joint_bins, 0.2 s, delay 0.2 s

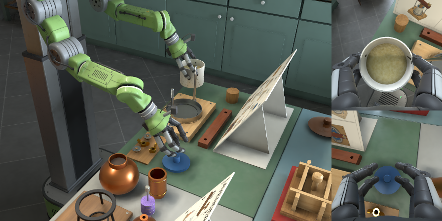R joints 10 -12 34 69 37 -64 76, 597 -220 879, 62 17 -77, 26 -97 0, 38, tips 18 -27 146, 18 27 146, -18 27 147, -18 -27 147. L joints -7 -57 65 83 1 -75 148, 429 230 917, 49 24 -84, 43 -90 0, 92, tips 19 54 147, 18 -54 147, -18 -55 147, -18 54 147. Torso joints 827. Base. Camera 1012 -1087 1676, -39 73 -56, 88 48 1

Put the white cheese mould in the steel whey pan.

128 128 128 128 128 128 128 77 128 128 128 128 128 128 128 128 128 128 128 128 105 123 132 132 130 120 134 156 128 128 128 128 128 128 128 128 128 128 128 128 128 128 128 128
